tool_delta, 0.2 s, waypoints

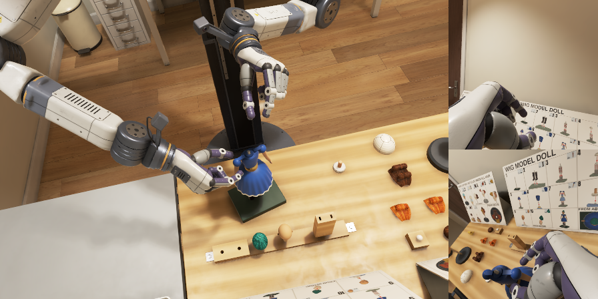R -79 639 387, 75 49 45, 38 25 -89, 19, tips 15 23 124, 15 70 125, 7 44 67, -10 40 60, -22 40 55. L -11 505 420, -12 50 -86, -69 57 43, 14, tips 15 -26 124, 15 -68 126, 7 -44 74, -10 -40 66, -21 -39 59. Base. Camera 861, -13 82 55, 99 15 0

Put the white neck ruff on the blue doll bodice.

R500500497t500500500i500501500m500500506r500500502l500500501 L500500500500500500499t500500500i500500500m500500500r500500500l500500499
